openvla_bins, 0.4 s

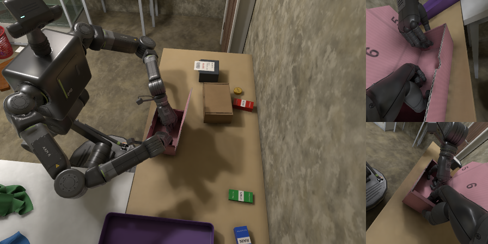R -106 121 1156, -1 59 81, 19 -79 58, 4, tips 14 38 123, 20 57 124, 4 58 124, -12 59 120, -28 59 109. L -87 32 1275, -1 59 81, -48 -71 51, 15, tips 17 -26 106, 17 -68 107, 6 -44 74, -10 -40 66, -21 -39 60. Base. Camera 1053, 1 -59 -81

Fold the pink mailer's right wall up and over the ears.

128 128 128 128 128 128 0 128 129 128 128 127 128 128 127 128 128 128 128 129 126 127 130 125 120 124 130 127 54 128 128 128 128 128 128 128 128 128 128 128 128 128 128 128 128 128 128
